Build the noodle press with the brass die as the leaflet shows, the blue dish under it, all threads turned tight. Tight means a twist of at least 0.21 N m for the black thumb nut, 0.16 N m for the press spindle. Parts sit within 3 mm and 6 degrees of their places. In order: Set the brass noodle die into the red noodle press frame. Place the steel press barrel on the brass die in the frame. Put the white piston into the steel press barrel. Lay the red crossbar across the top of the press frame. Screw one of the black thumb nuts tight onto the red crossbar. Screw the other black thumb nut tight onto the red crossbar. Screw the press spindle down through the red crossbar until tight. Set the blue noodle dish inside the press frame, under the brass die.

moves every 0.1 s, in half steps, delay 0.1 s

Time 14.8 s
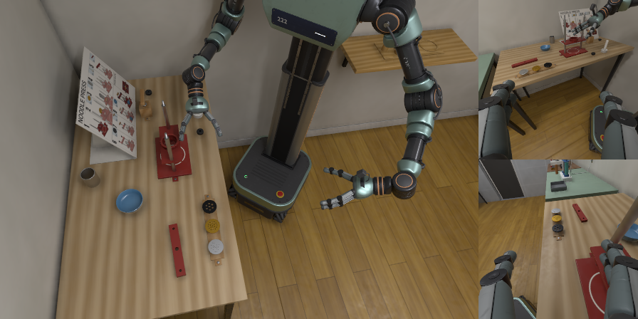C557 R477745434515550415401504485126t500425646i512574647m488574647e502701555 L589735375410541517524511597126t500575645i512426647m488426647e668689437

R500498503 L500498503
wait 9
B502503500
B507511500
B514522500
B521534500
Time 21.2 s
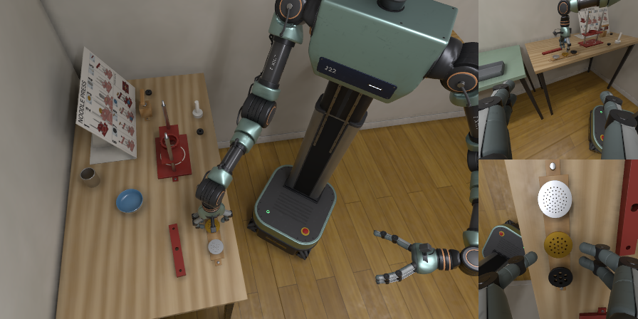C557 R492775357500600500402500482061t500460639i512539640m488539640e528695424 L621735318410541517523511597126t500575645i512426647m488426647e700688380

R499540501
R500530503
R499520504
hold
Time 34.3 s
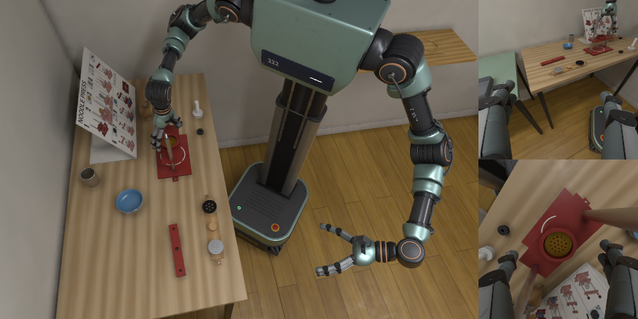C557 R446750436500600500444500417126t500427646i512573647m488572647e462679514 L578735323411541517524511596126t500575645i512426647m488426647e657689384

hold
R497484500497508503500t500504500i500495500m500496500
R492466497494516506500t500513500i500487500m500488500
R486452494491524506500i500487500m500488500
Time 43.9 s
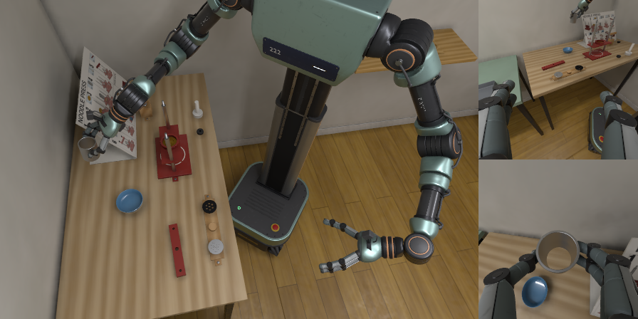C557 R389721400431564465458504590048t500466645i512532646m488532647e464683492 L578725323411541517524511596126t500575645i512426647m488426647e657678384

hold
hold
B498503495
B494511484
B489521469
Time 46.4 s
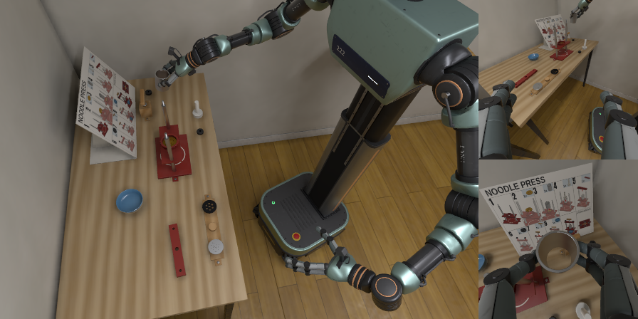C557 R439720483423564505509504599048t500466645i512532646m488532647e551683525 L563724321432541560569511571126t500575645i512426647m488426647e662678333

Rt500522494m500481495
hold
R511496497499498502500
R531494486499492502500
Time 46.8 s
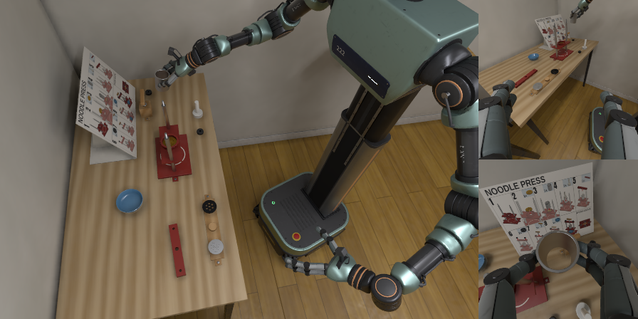C557 R439721483423564505509504599048t500466645i512532646m488532647e551683525 L562725321432541560569511571126t500575645i512426647m488426647e662678333

R552500471501486504500
R565512451500484506500
R571528437500484506500
R567540423502484507500
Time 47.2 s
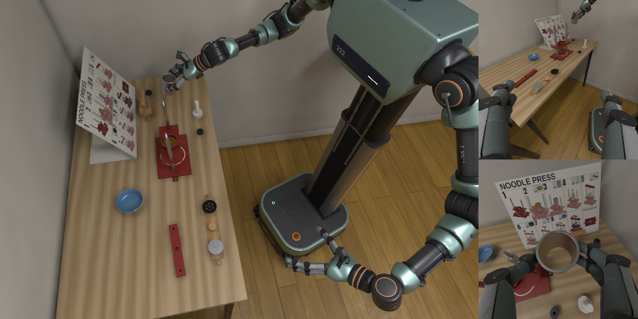C557 R450722475421561497500504600048t500466645i512532646m488532647e562687524 L563724321432541560569511571126t500575645i512426647m488426647e662678333

R554550417503484505500
R541558410501484502500
R526558412501486502500
R511556414501488502500
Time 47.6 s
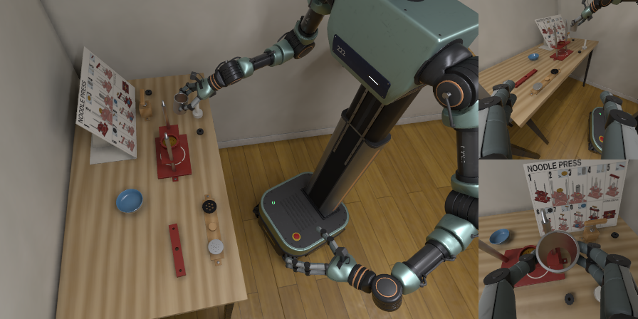C557 R460733458420559490489502599048t500466645i512532646m488532647e574697504 L563725320432541560569511571126t500575645i512426647m488426647e662678333

R500550423501490502500
R490538437501492502500
R486528453499494502500
R488516470500494500500
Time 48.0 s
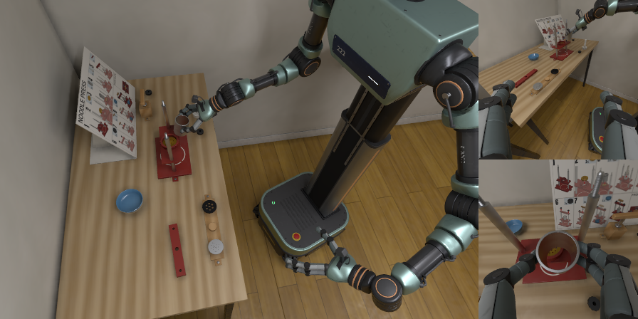C557 R459743442419557486482500598048t500466645i512532646m488532647e574699489 L563725320432541560569511571126t500575645i512426647m488426647e662678333

R492508485500496500500
R497502495
hold
hold
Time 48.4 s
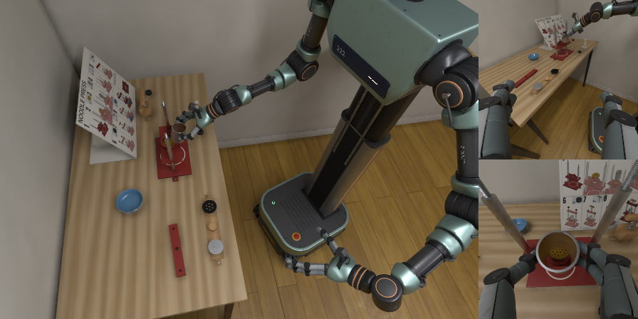C557 R457746439420557484480500598048t500466645i512532646m488532647e573699487 L563725320432541560569511571126t500575645i512426647m488426647e662678333

hold
hold
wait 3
R485498500502500492500
R468498497505500483500
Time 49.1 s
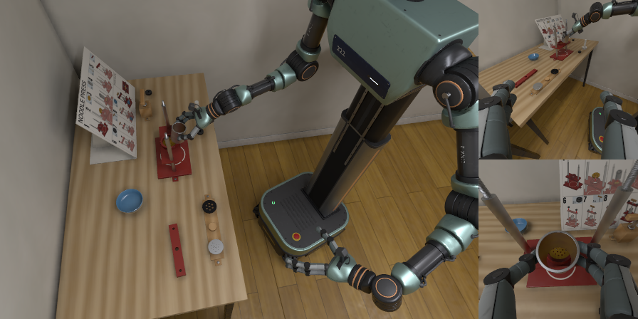C557 R456746439421559484480500598048t500466645i512532646m488532647e571699487 L563725320432541560569511571126t500575645i512426647m488426647e662678333

R454496494506500477500
R455498496506500477500
R466496497505500483500
R482498499503500488500
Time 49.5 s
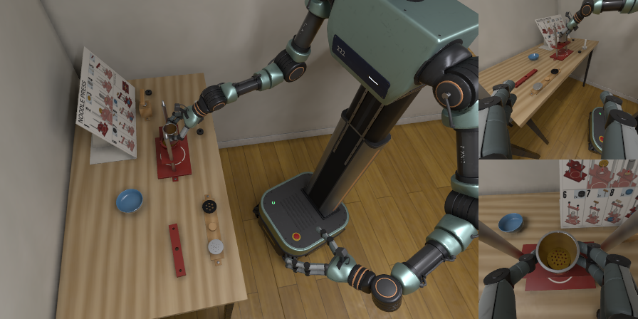C557 R447746437431571487480499598048t500466645i512532646m488532647e558697483 L562725320432541560569511571126t500575645i512426647m488426647e662678333

R495502503
R501506502
R503516503500500500500
R502522501
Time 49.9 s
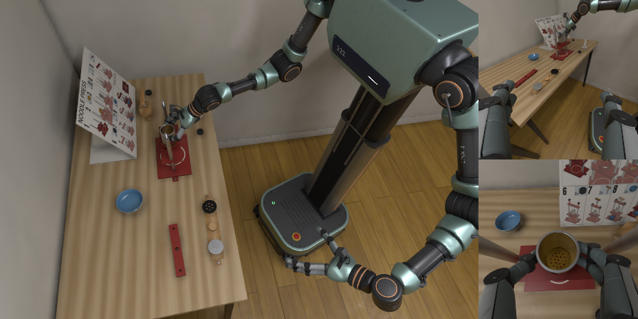C557 R447747437432573487480499598048t500466645i512532646m488532647e556697483 L563724320432541560569511571126t500575645i512426647m488426647e662678333

R499518502
R501518502
hold
hold
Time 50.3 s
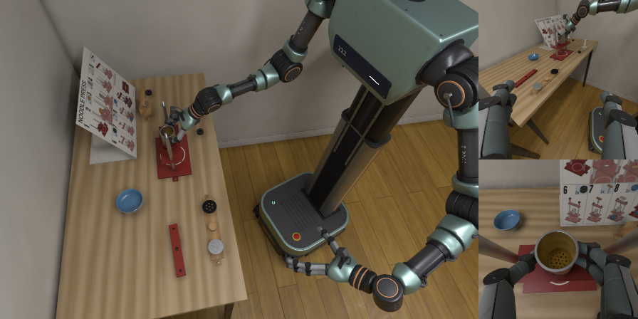C557 R446749437431572488480498598048t500466645i512531646m488532646e556697482 L563725320432541560569511571126t500575645i512426647m488426647e662678333

hold
hold
R503498505
R505484505
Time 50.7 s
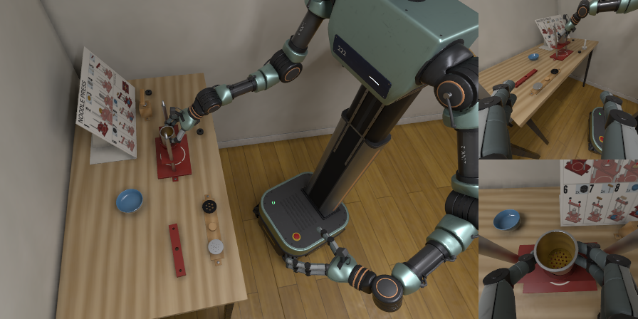C557 R447749437432572488480498598048t500466645i512531646m488532646e556697482 L563725320432541560569511571126t500575645i512426647m488426647e662679333

R514476508
R528474510
R543484510
R547492509
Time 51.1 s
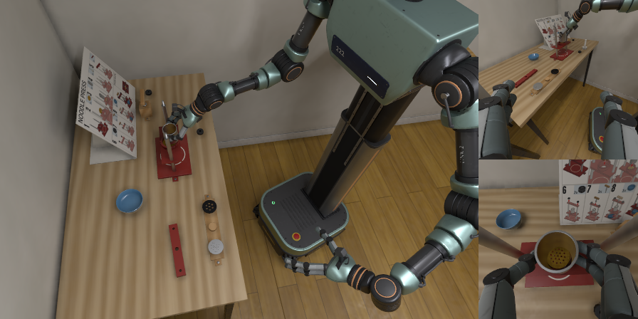C557 R450746438433573487480498598048t500466645i512531646m488532646e559698484 L562725320432541560569511571126t500575645i512426647m488426647e662678333

R537496508
R523498506
R509498505
R503498503
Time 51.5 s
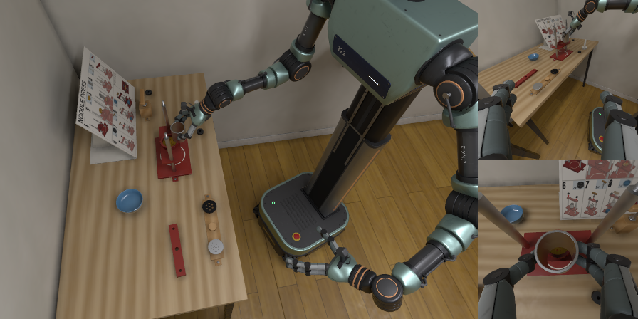C557 R457745439432573487480499598048t500466645i512531646m488532646e566699486 L563725320432541560569511571126t500575645i512426647m488426647e662678333

hold
hold
hold
hold
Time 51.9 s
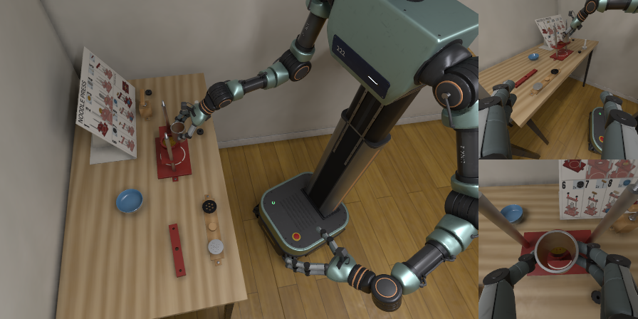C557 R457745439432573487480499598048t500466645i512531646m488532646e566699486 L563725320432541560569511571126t500575645i512426647m488426647e662678333

hold
hold
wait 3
R486500498498500499500
R468500495497500497500
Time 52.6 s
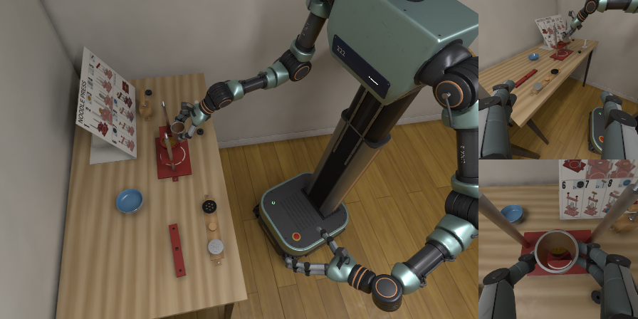C557 R457745439432573487480499598048t500466645i512531646m488532646e566699486 L563725320432541560569511571126t500575645i512426647m488426647e662678333

R456500494495500496500
R458500495495500496500
R470500496494500498500
R482500497
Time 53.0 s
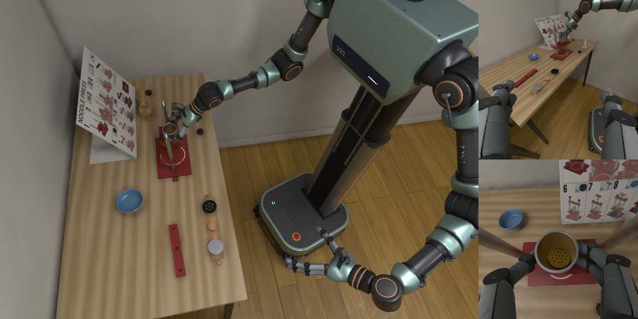C557 R448746437434574485480502598048t500466645i512531646m488532646e558697485 L562725320432541560569511571126t500575645i512426647m488426647e662678333

R494504500
R501510502
R501518502
R501522502
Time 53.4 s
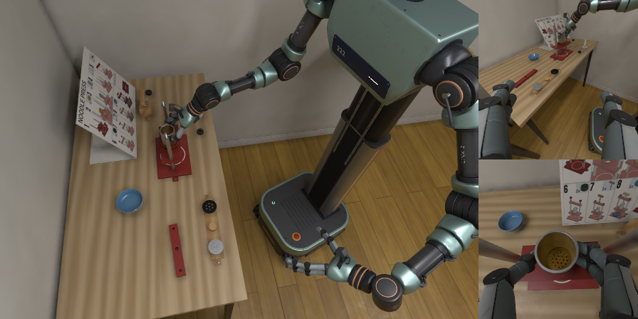C557 R447749437434574484480503598048t500466645i512531646m488532646e555697484 L563725320432541560569511571126t500575645i512426647m488426647e662678333

R501516502
R501510502
hold
hold
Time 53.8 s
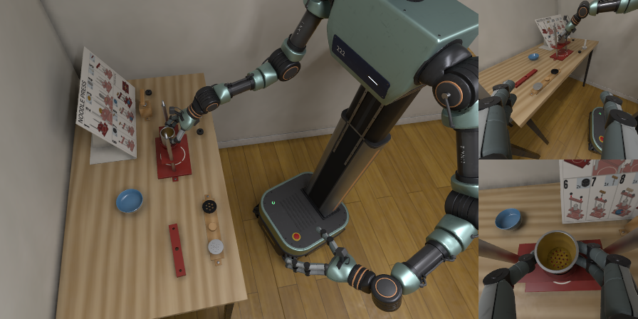C557 R446751437434573484480503598048t500466645i512531646m488532646e555697483 L562725320432541560569511571126t500575645i512426647m488426647e662678333

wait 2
Rt500517496i500487497m500486497
Rt500506499i500495499m500495499
Rt500499500i500501500m500501500
Rt500498500i500502500m500502500
Rt500497500i500503500m500503500
Rt500497500i500504500m500504500
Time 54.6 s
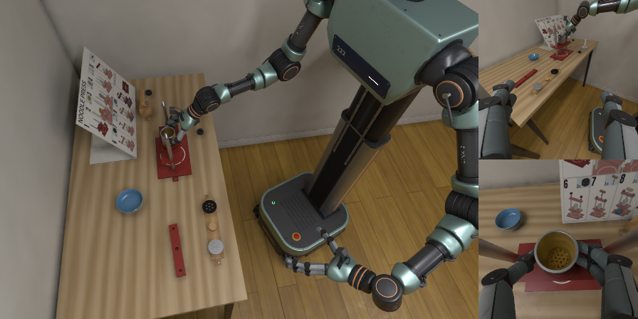C557 R447751437434573484480503598054t500463645i512533646m488534646e555697483 L563725320432541560569511571126t500575645i512426647m488426647e662678333

Rt500493500i500508500m500508500
Rt500495500
R502498501
hold
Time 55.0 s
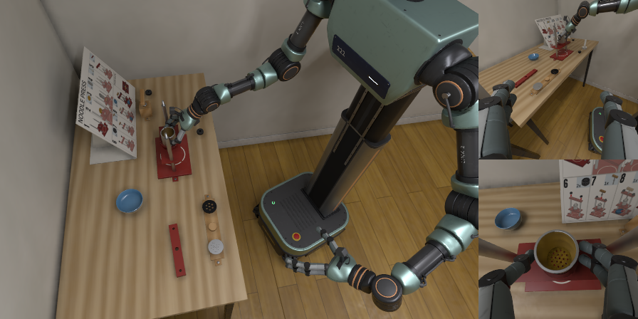C557 R447752437434573484480503598066t500457645i512540646m488541646e555697483 L563725320432541560569511571126t500575645i512426647m488426647e662678333

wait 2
Ri500501501
hold
R503494503
R513482506
R523466508
R532456513501500498500
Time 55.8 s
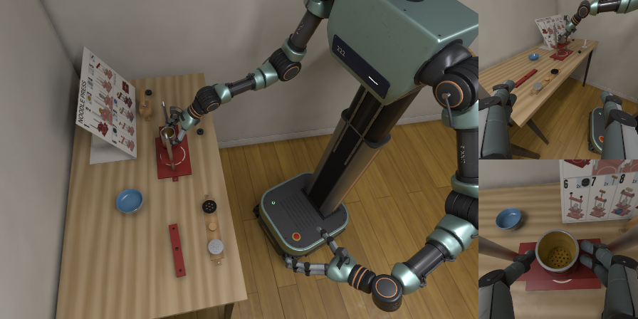C557 R448749437434573484480503598068t500457645i512542647m488542646e557697485 L562725320432541560569511571126t500575645i512426647m488426647e662678333

R540452521500502494500
R549458542500504484500
R552468566504506472500
R543490586505506466500
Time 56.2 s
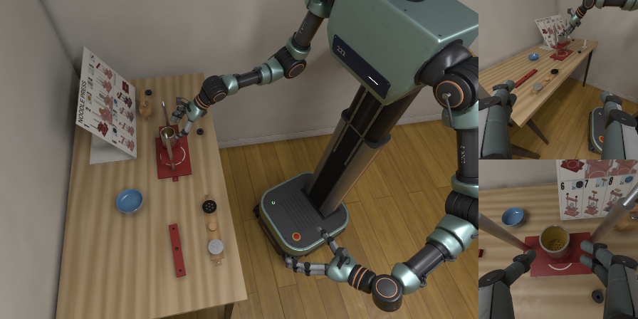C557 R457741443440579486482504598068t500457645i512542647m488542646e561697494 L563725320432541560569511571126t500575645i512426647m488426647e662678333

R529510599504506462500
R517524604504508462500
R512532607504508462500
R511534605506508464500
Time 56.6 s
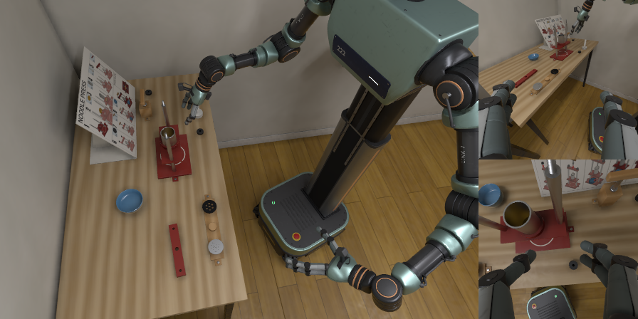C557 R463743461459591490488505599068t500457645i512542647m488542646e555693508 L563724320432541560569511571126t500575645i512426647m488426647e662678333

R513532605506508462500
R513528597508508465500
R513524589506508469500
R512520572505508474500
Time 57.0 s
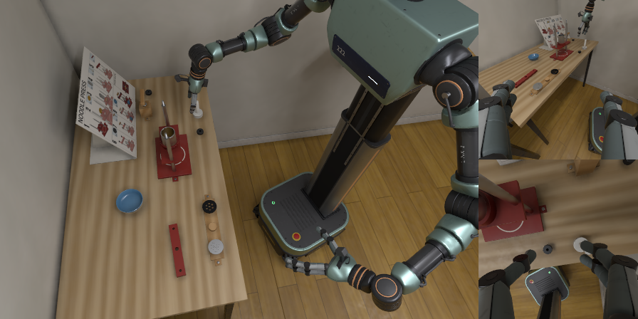C557 R466750482483598496494503600068t500457645i512542647m488542646e547685519 L563724321432541560569511571126t500575645i512426647m488426647e662678333

R509516558503506480500
R508512539504504486500
R508508525503502490500
R503502511
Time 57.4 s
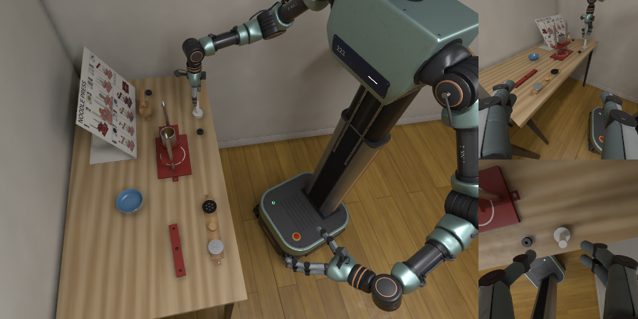C557 R468754495499600499499501600068t500457645i512542647m488542646e542681522 L562724321432541560569511571126t500575645i512426647m488426647e662678333

R500498506
R501498502
hold
hold
hold
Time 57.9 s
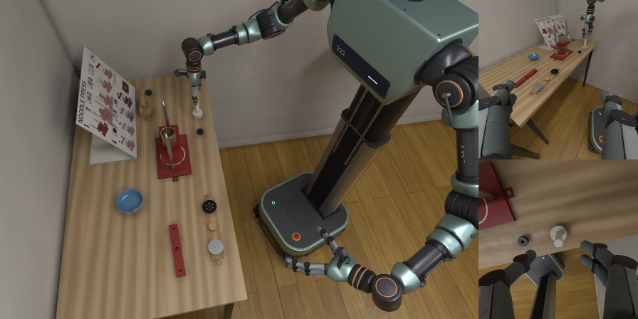C557 R468754496500600500499500600068t500457645i512542647m488542646e542681522 L563725321432541560569511571126t500575645i512426647m488426647e662678333

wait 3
R502518501t500508500i500492500m500491501
R502538501t500512500i500488500m500488501
R502546501500498500500t500512500i500488500m500488500
R502542501t500508500m500493500
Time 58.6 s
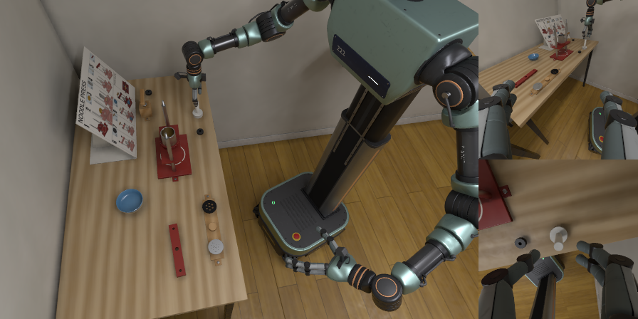C557 R468760496500600500499500600051t500465646i512534647m488533647e542682520 L563724321432541560569511571126t500575645i512426647m488426647e662678333

R500532500t500507499i500494499m500494499
R501524502t500503500i500496500m500497500
R501512502t500507499i500494499m500495499
Rt500516495i500487497m500488497
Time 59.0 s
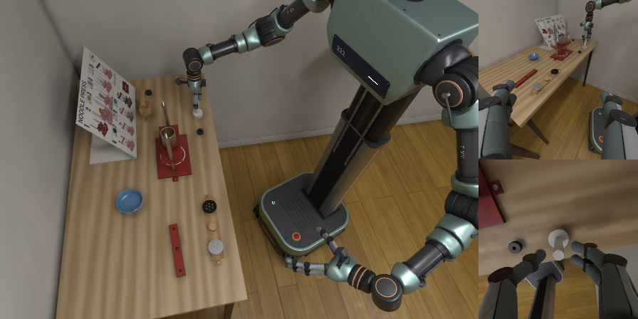C557 R468766496500600500499500600037t500473645i512527647m488527646e542684515 L562725320432541560569511571126t500575645i512426647m488426647e662678333

Rt500504499i500497499m500497499
Rt500496502i500502501m500502501
Rt500498503i500500502m500500502
hold
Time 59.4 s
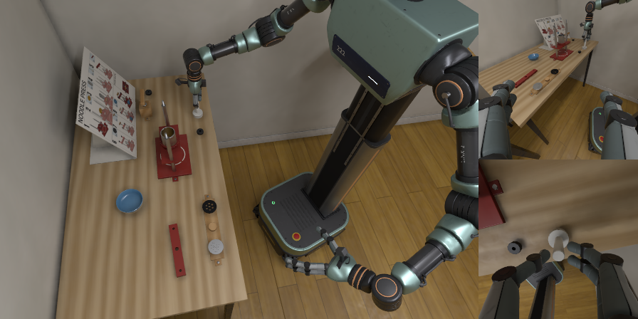C557 R468766496500600500499500600029t500477645i512523646m488523646e542685515 L563725321432541560569511571126t500575645i512426647m488426647e662678333

Rt500504500i500495500m500496500
Rt500505500i500495500m500495500
Rt500505500i500495500m500495500
Rt500505500i500495500m500495500
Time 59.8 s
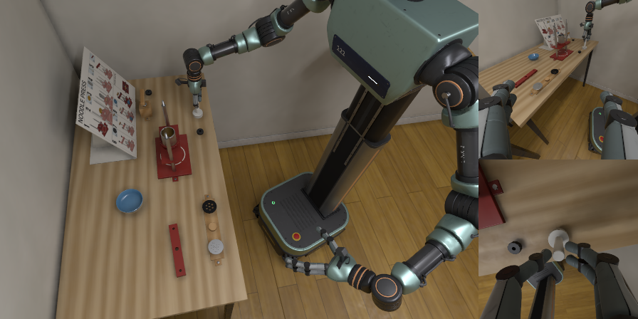C557 R468766496500600500499500600017t500483645i512517647m488518647e542685515 L563724321432541560569511571126t500575645i512426647m488426647e662678333

Rt500505500i500495500m500495500
Rt500505500i500495500m500495500
Rt500499500i500499500m500495500
Rt500499500m500495500
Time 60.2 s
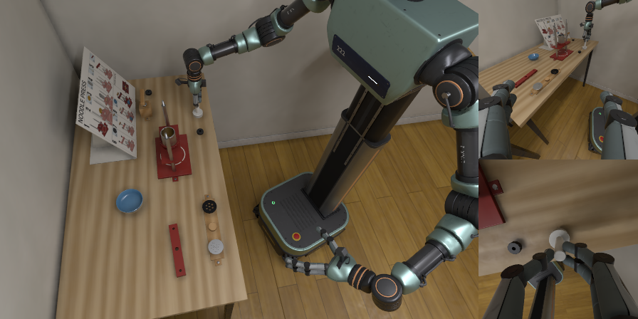C557 R468766496500600500499500600011t500486646i512514647m488513647e542685515 L563724320432541560569511571126t500575645i512426647m488426647e662678333

Rt500505498i500496498m500498499
Rt500511496i500493497m500497498
R502496501t500513495i500492497m500496497
R502478499t500510496i500492497m500495497
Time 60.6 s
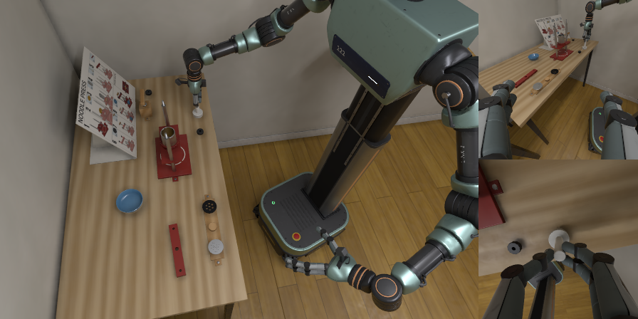C557 R468766496500600500499500600008t500488645i512514647m488512646e542685515 L562725321432541560569511571126t500575645i512426647m488426647e662678333

R500454494500496500500i500491497m500494498
R496432476500484500500
R492420454501472498500
R489418435501468498500t500510496i500490497m500494498
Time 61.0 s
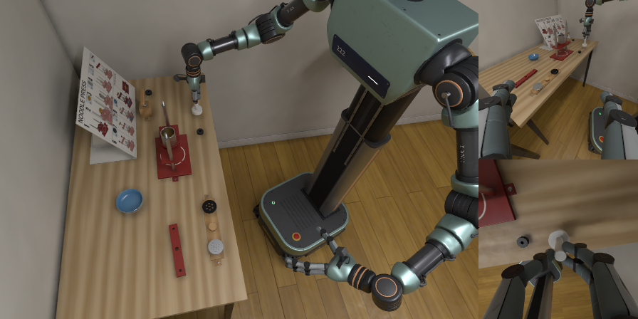C557 R467754491500600500488500599008t500488645i512514647m488511646e541683517 L563724321432541560569511571126t500575645i512426647m488426647e662678333

R486422422501468498500t500511495i500489496m500493497
R485426417500470500500t500513495i500488496m500492497
R483426417498472499500
R483426419498474499500
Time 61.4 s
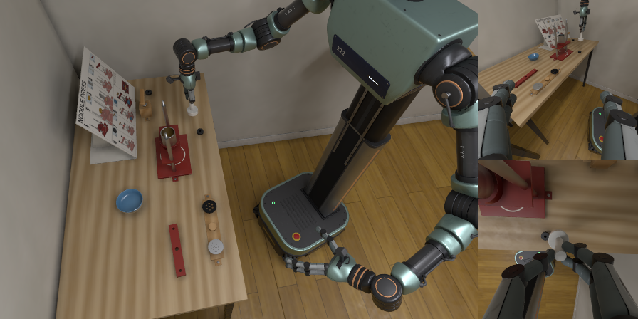C557 R464739474501600500467500594007t500488645i512514647m488511646e536685507 L562725320432541560569511571126t500575645i512426647m488426647e662678333

R481426418500474500500i500488495
R478428419500476500500
R477430419500476500500
R474442422500476500500
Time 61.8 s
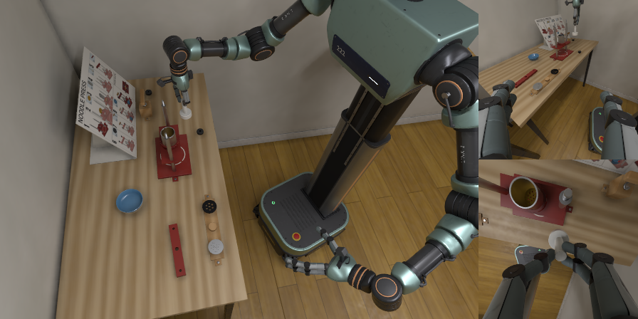C557 R459724458501600500451500587007t500488645i512514647m488511646e529683491 L563725320432541560569511571126t500575645i512426647m488426647e662678333

R472454426500476500500
R476478437499478502500
R480498453499482502500t500508496i500491496m500495498
R486510469499486502500
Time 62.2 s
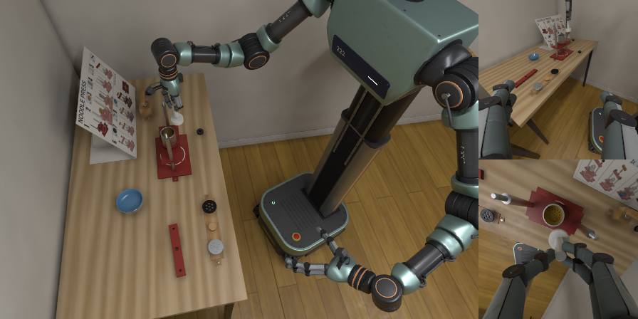C557 R454719445501600500439500579007t500488645i512514647m488511646e524680479 L562725320432541560569511571126t500575645i512426647m488426647e662678333

R490512485499492502500
R497510495i500491497
hold
hold
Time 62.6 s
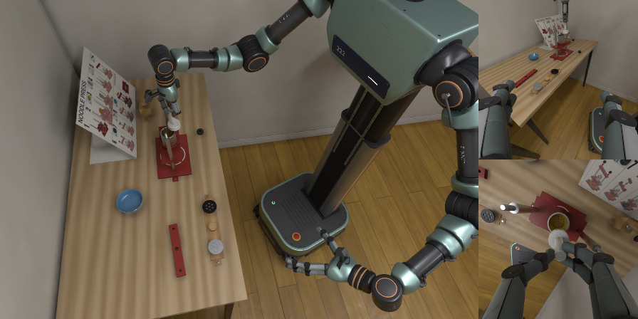C557 R452721441500600500435500576007t500488645i512514647m488511646e523679474 L563725320432541560569511571126t500575645i512426647m488426647e662678333

hold
hold
hold
R501498504
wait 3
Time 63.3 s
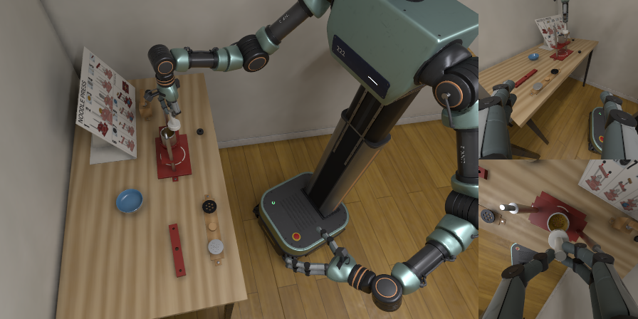C557 R452721442500600500435500576007t500488645i512514647m488511646e523679474 L563725320432541560569511571126t500575645i512426647m488426647e662678333

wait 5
R487500488499498502500
R473500476501498504500
R472500472503500505500
R481502480503500505500
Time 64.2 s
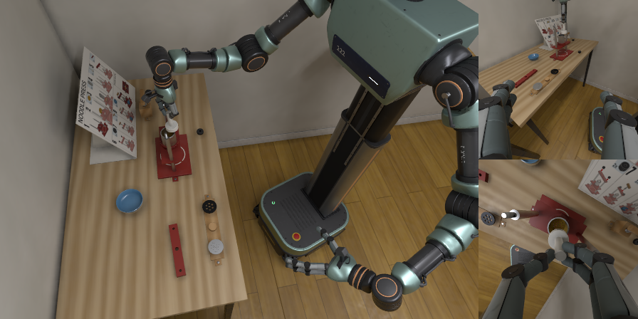C557 R448722438498600501435498576007t500488645i512514647m488511646e521675469 L563724321432541560569511571126t500575645i512426647m488426647e662678333

R490506491
R498510499
R503512503
R503512503
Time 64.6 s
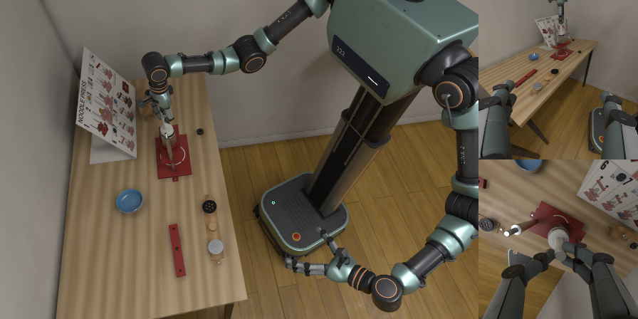C557 R446723436497600502435496576007t500488645i512514647m488511646e520674468 L563725320432541560569511571126t500575645i512426647m488426647e662678333

R501508502
hold
R501500502
hold
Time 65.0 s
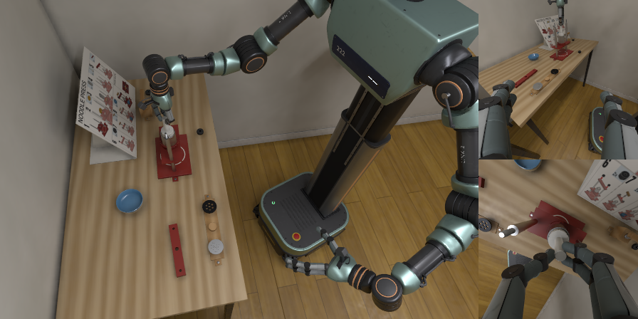C557 R446725436497600502435496576007t500488645i512514647m488511646e521675468 L563725320432541560569511571126t500575645i512426647m488426647e662678333

hold
hold
R501504502
R501512502
R502524501
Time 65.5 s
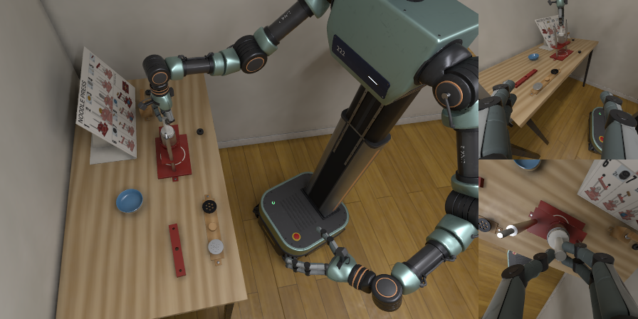C557 R446727436496600502435496576007t500488645i512514647m488511646e521675468 L563725320432541560569511571126t500575645i512426647m488426647e662678333

R502534501
R503538503
R503538503
R501540502
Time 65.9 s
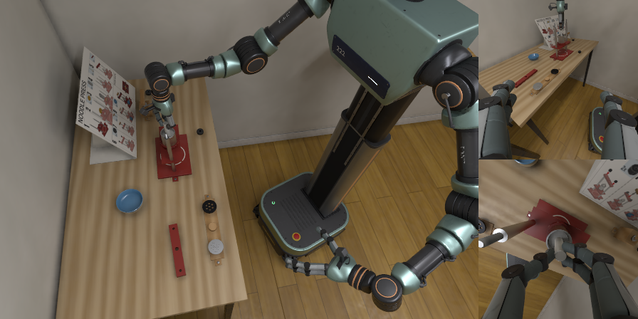C557 R446734436497600502435496576007t500488645i512514647m488511646e521675468 L563725320432541560569511571126t500575645i512426647m488426647e662678333

R501538502
R501526502
R502514501
R502504501
